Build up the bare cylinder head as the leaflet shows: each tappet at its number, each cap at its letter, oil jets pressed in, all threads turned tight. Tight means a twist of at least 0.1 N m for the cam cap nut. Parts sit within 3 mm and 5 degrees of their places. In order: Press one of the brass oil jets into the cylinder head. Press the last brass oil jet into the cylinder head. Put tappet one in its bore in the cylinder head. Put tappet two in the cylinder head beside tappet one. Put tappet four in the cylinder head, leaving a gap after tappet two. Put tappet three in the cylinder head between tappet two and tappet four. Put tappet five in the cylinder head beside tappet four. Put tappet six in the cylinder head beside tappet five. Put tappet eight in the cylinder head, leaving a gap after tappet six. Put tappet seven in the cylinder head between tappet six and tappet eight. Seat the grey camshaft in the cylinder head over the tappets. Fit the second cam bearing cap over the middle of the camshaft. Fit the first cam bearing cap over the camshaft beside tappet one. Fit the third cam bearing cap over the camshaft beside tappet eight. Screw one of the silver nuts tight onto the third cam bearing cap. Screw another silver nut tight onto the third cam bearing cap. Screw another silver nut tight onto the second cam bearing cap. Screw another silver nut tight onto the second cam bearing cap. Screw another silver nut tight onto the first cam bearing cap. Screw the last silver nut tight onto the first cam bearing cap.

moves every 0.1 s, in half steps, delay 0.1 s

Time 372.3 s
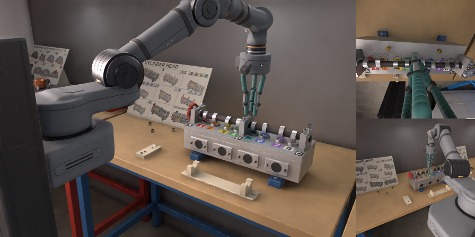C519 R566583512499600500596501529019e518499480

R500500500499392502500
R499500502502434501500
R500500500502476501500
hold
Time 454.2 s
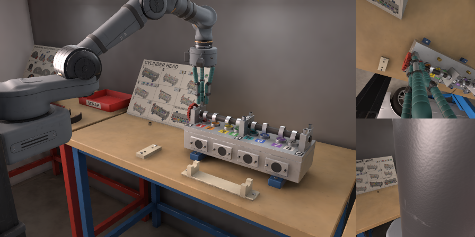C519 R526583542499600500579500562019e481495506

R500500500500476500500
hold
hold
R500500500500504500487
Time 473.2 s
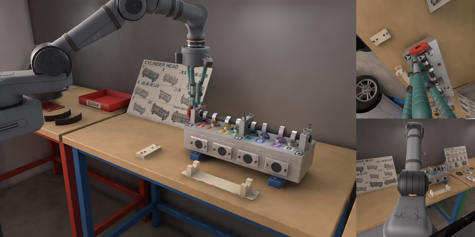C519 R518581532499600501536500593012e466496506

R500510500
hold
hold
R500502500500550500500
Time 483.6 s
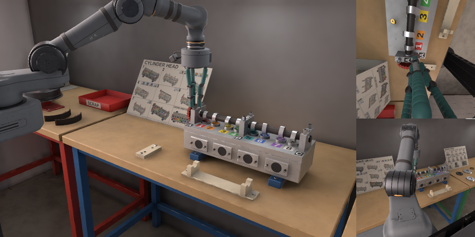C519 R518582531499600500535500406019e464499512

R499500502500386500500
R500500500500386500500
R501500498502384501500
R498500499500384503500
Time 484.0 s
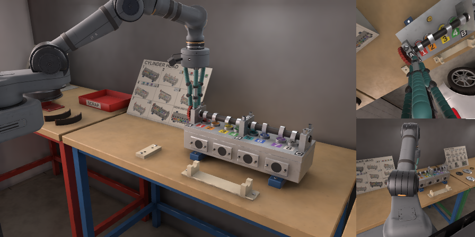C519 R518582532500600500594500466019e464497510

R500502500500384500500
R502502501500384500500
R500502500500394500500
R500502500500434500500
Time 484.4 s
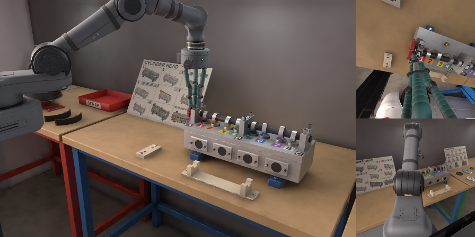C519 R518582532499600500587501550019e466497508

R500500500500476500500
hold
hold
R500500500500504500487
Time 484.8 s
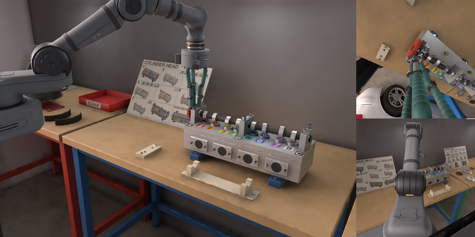C519 R518583532499600500575500566019e466497507

R500500500500514500500
R500500500500552500500
R500500500500592500500
R500500500500612500500
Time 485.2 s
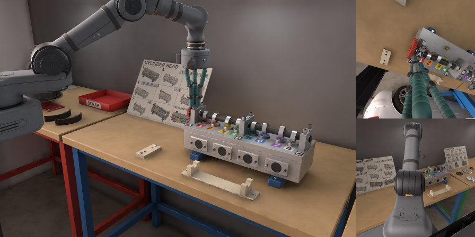C519 R518583531499600500590501543013e466497508

R500500500500614500500
R500500500500616500500
R500500500498616499500
R500500500498614499500
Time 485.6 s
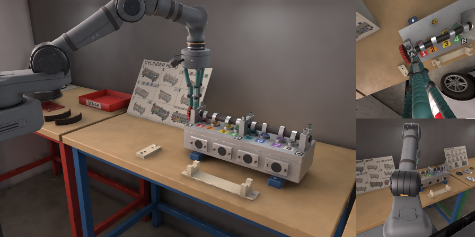C519 R518583532499600500591501459012e465497509

R500500500501614498500
R500500500501614498500
R500500500500614500500
R500500500498616499500
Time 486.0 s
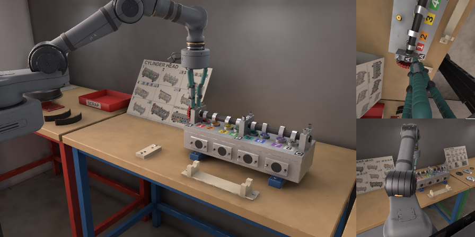C519 R518583532499600500529500404012e464498511

R500500500498616499500
R500500500498614499500e492518512
R500500500500614500500
R500500500498614499500
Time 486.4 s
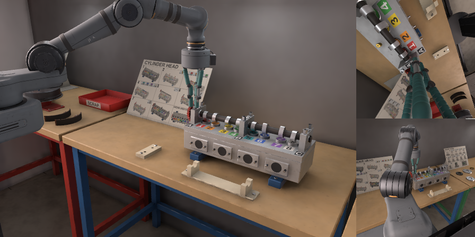C519 R518583532499600500446499416012e463501513

R500500500498614499500
R500500500500616497500
R500500500500616497500
R500500500498614499500
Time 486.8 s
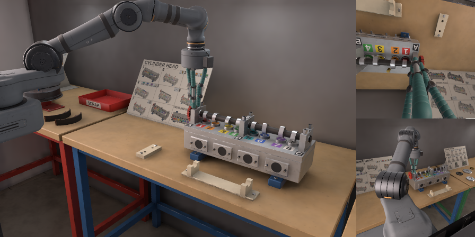C519 R518583532499600500401499487012e463505514

R500500500500616500500
R500500500500616500500
R498500499498614499500
R498500499498614499500e499526507
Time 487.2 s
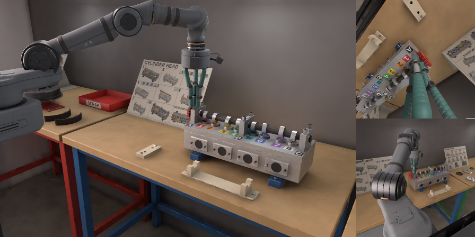C519 R518583532499600500426499567012e462508515

R498500499500608500510
R498500499500570500507
R500500500500518500500
R500500503500456500500
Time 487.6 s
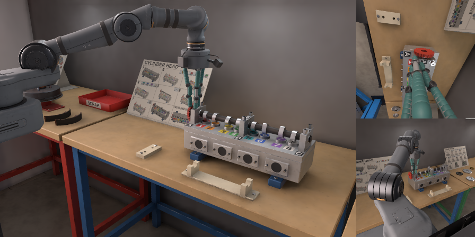C519 R518583531499600500479499598019e462513516

R499498502500408500500
R500496500500388500500
R501496498500386500500
R501498498500384500500
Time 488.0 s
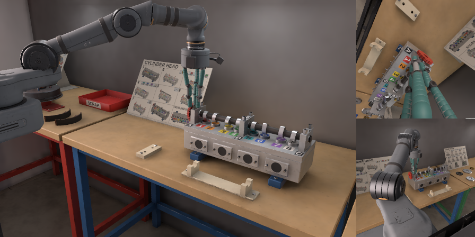C519 R518582532499600500423499564019e462509516

R500500500500384500500
R500500500500384500500
R499498502502384501500
R500498500500384503500
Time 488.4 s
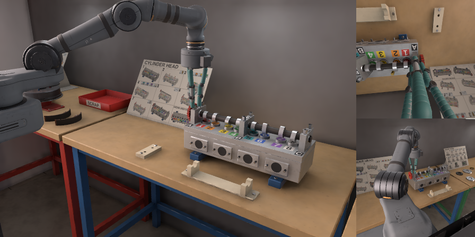C519 R518582532499600500402499483019e462504515

R503500500500384500500
R500502500500384500500
R500500500502384501500
R500498500502384501500
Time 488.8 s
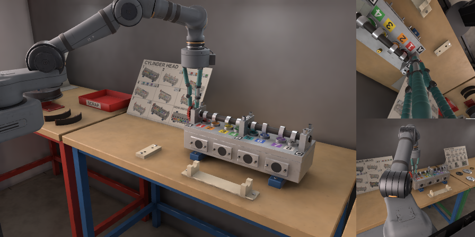C519 R518582532499600499451499413019e463501513

R501500498502386501500e500496494
R500500500500386500500
R499500502500384500500
R499500502499384502500
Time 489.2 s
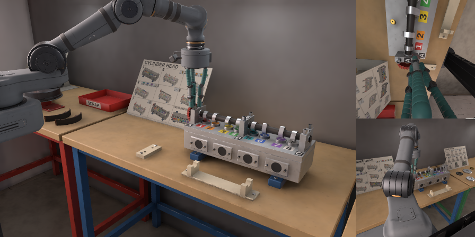C519 R518582532500600500535500406019e463499512

R501500498499386502500
R500500500502384501500
R500500500502384501500
R500500500500384500500
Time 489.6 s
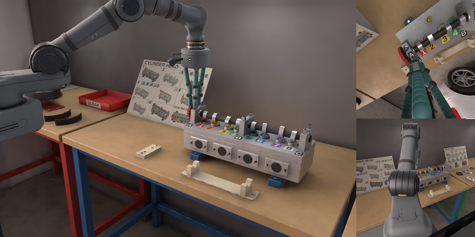C519 R518582532499600500594501466019e464497510

R500502500500384500500
R500502500499386502500
R500502500500392503500
R500502500502432501500
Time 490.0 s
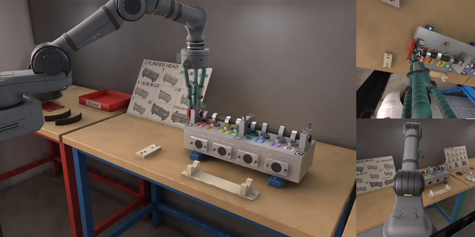C519 R518582532499600500587501549019e466496508

R500500500500476500500
hold
R499500502500500500500
hold
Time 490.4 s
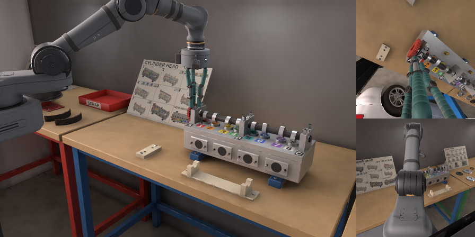C519 R518583532499600500575501566019e466497507

R501500498
R501500498500502500487
hold
R500500500500512500500
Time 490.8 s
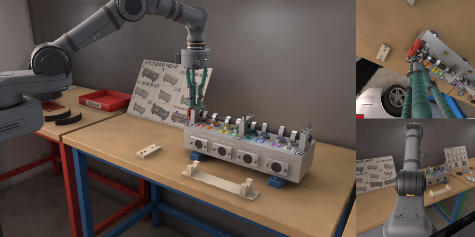C519 R518583532499600500576501565017e466497507

R500500500500552500500
R500500500500592500500
R500500500500610500500
R500500500498616499500
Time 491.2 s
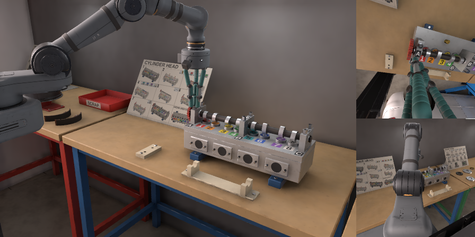C519 R518583531499600500597501524012e466497508

R500500500498616499500
R500500500500616500500
R500500500501614498500
R500500500501614498500
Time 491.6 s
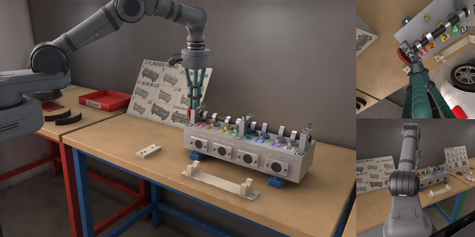C519 R518583532499600500581501441012e465498510

R500500500498614499500
R500500500500616500500
R500500500500616500500
R500500500500614500500
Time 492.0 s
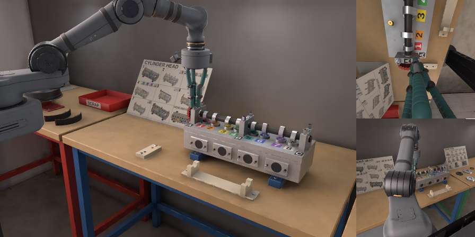C519 R518583532499600500507500400012e464499512

R500500500498614499500
R500500500498614499500
R500500500498614499500e491518511
R500500500498616499500
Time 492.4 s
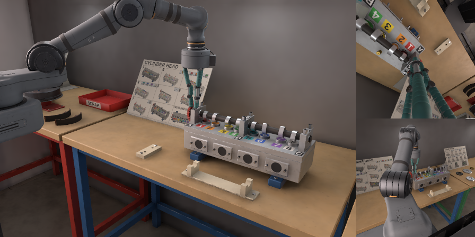C519 R518583532499600500429499429012e463501513

R500500500498616499500
R500500500498614499500
R500500500500616497500
R500500500500616497500
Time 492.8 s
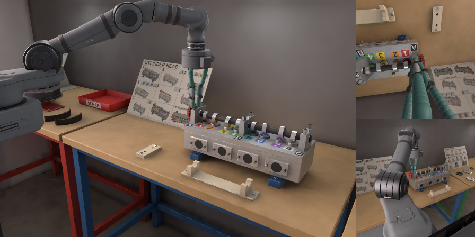C519 R518583532498600500400498508012e463506515

R500500500498616499500
R500500500500616500500
R498500499500614500500
R498500499500608500510
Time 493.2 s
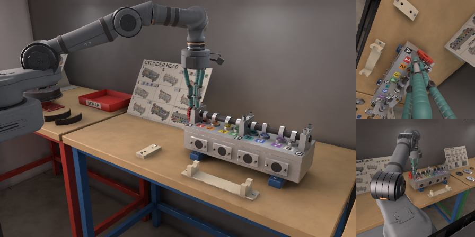C519 R518583532499600500442499581012e462509516

R498500499500570500507e500520503
R500500500500520500500
R499500502499458502500
R502498501500408500500
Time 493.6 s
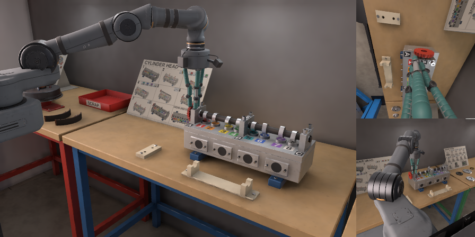C519 R518583532499600500474499597019e462513516

R501496498500386500500
R498496499500384500500
R499498502500384500500
R502498501500382500500
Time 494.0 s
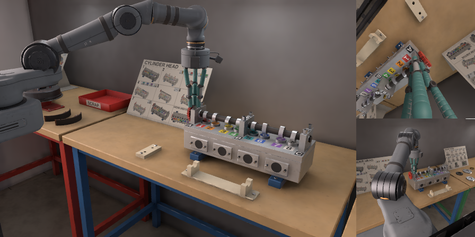C519 R518582531499600500411499546019e462508515

R501500498502384501500
R500500500502386501500
R500500500500386500500
R502498501500384500500
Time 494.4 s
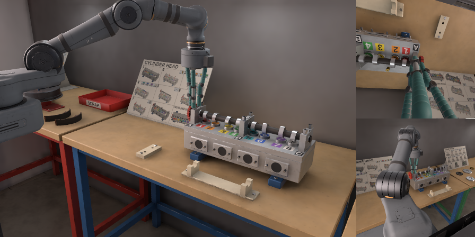C519 R518582531499600500407499462019e462503514

R500500500502384501500
R500500500502384501500
R501500498500384500500
R500498500500386500500
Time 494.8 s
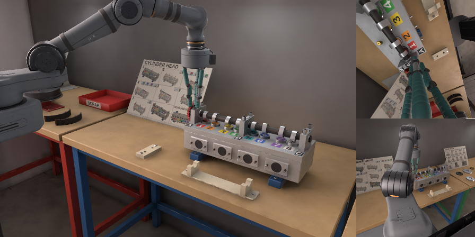C519 R518582532499600500470500404019e463500513

R499500502499386502500
R500500500500384503500
R500500500502384501500
R500500500502384501500
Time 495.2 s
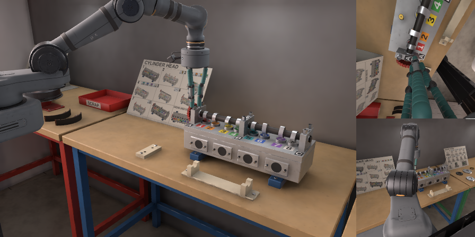C519 R518582532499600500554500416019e464498511

R499500502500384500500
R500500500500384500500
R501500498500384500500
R501502498500384503500
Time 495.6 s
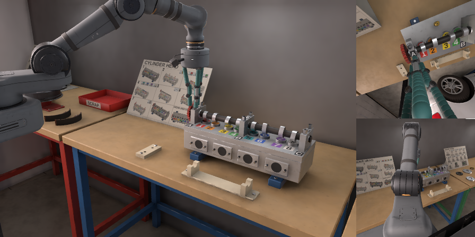C519 R518582532500600500599500487019e465496509

R500502500500384503500
R500502500500392500500
R500502500500432500500
R500500500500476500500
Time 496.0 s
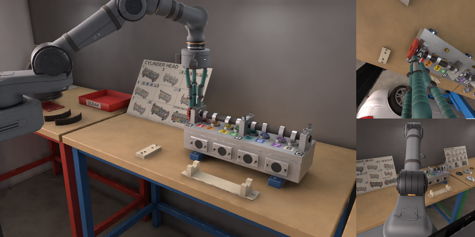C519 R518583532499600500578500563019e466496507

hold
hold
R500500500500504500487
R500500500500512500500
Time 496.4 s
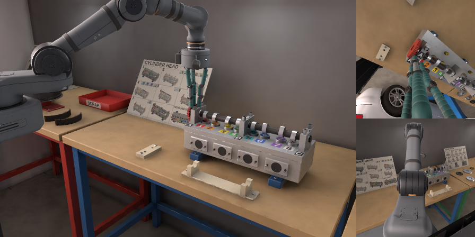C519 R518583532499600500575501566019e466497507

R500500500500550500500
R500500500500592500500
R500500500500612500500
R500500500500616500500e491504516
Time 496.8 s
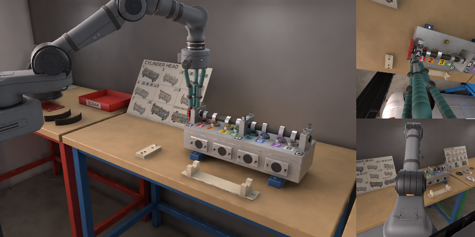C519 R518583532499600500597501524013e466497507

R500500500498616499500
R500500500498614499500
R500500500498614499500
R500500500501616498500
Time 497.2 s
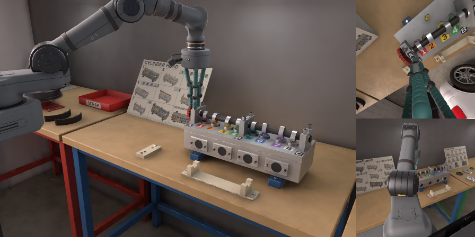C519 R518583532499600500581501442012e465498510

R500500500501614498500
R500500500500614500500
R500500500500614500500
R500500500498616499500
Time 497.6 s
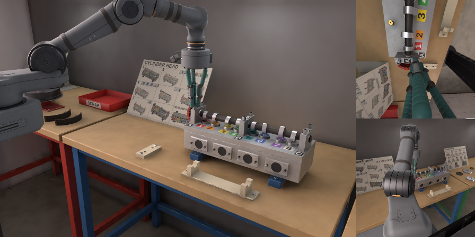C519 R518583532499600500508500400012e464499512

R500500500498614499500
R500500500498614499500
R500500500500614497500
R500500500500610497500
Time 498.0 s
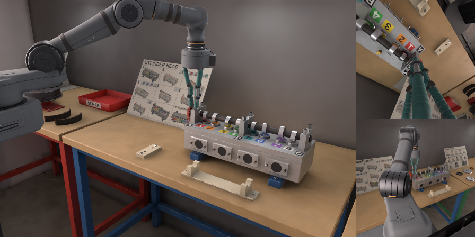C519 R518583532499600500430499429012e463502513

R500500500500592500500
R500500500500570500500
R500500500500560500500
R500500500500556500500
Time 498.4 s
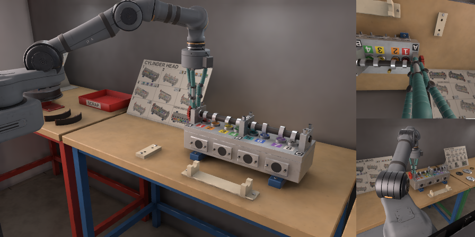C519 R518583532499600500401499485012e463504514

R500500500500556500500
R500500500498554499500
R500500500498542499500
R500500500500482500500
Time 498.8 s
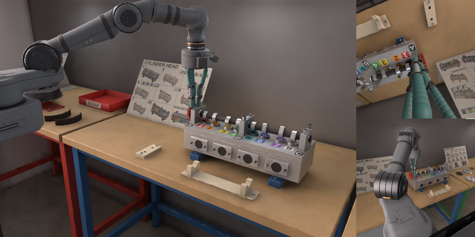C519 R518583532499600500403499525012e462506515

hold
hold
hold
hold
R500500500500500500510
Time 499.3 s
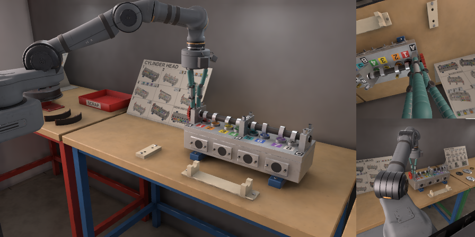C519 R518583532499600500401499513012e463505515

R500498500500500500506
hold
hold
hold
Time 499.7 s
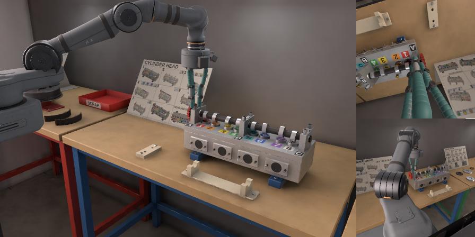C519 R518583532499600500401499513018e463505515

hold
R500492500
R500478500
R485462493
R454446477
R425438465500500500527
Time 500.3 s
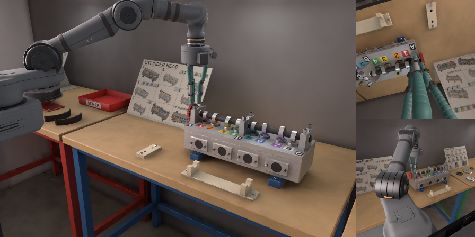C519 R517578531499600500401499513018e461502514

R407438458
R410452457
R428470465
R453488475
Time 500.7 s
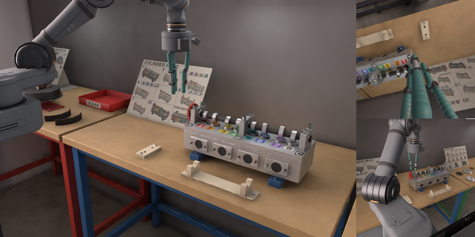C519 R500566523500600501401500513034e442485511

R479498487497500503500
hold
hold
R500500500
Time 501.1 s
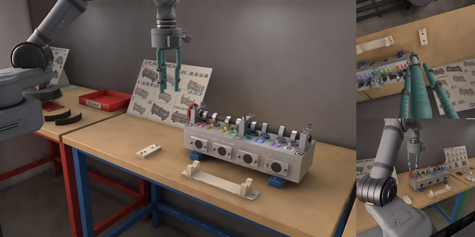C519 R494564519500600500401500513045e436482510

hold
hold
hold
hold
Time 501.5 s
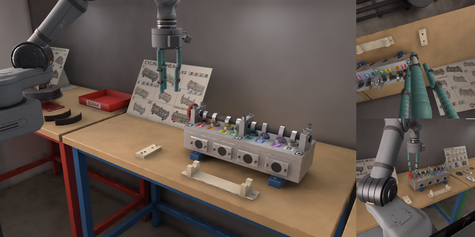C519 R494564519499600500401499513045e437482510

hold
hold
hold
hold
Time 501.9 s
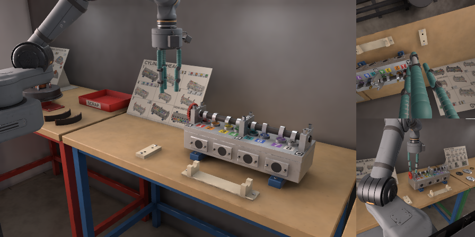C519 R494564519499600500401499513045e437482510

done
